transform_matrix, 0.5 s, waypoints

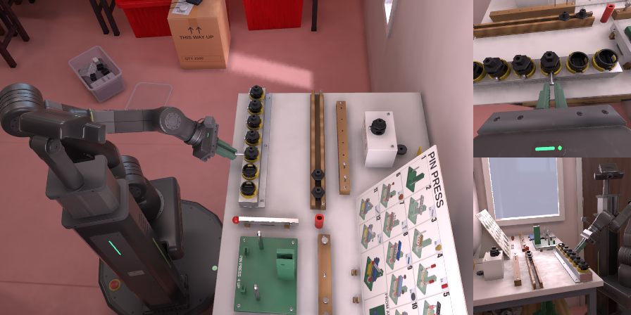R 25 -353 48, -15 -69 -71, -98 22 0, 9. Base. Camera -758 -384 1155, 57 1 -82, -13 -99 -11
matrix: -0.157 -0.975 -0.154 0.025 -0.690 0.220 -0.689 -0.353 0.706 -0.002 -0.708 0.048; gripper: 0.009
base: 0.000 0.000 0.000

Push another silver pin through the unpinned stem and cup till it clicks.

matrix: -0.157 -0.975 -0.156 0.021 -0.689 0.221 -0.690 -0.371 0.708 -0.001 -0.706 0.049; gripper: 0.024
